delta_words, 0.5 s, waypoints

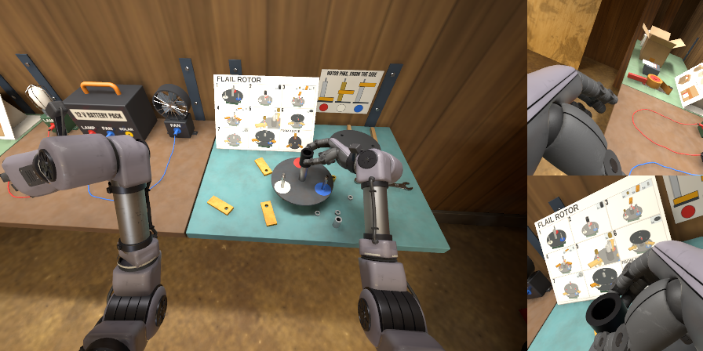R 140 490 507, -86 49 13, 15 0 99, 32, tips 15 23 124, 22 69 125, 5 70 125, -12 43 56, -28 40 51. L -434 326 328, -36 57 73, 90 0 44, 96, tips 15 12 123, 26 -105 124, 5 -106 125, -16 -106 122, -40 -102 103. Base. Head 4 49. Camera 671, 0 76 65, 100 0 0

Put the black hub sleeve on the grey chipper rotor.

R down 11 tipright 1 close 14t504529491i499486496m500487495r500500500l500500500 L right 0t500500500
